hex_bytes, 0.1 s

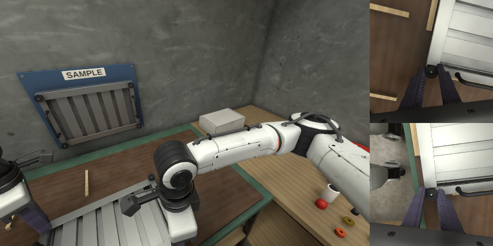R -17 443 174, 0 100 0, -25 0 97, 24. L -389 443 203, 0 100 0, 78 0 -63, 25. Base. Camera 505, 0 52 86, 100 0 0

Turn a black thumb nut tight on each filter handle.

8007FF8007EF801AE7FF58008008007FF7FFABFFF3800800800
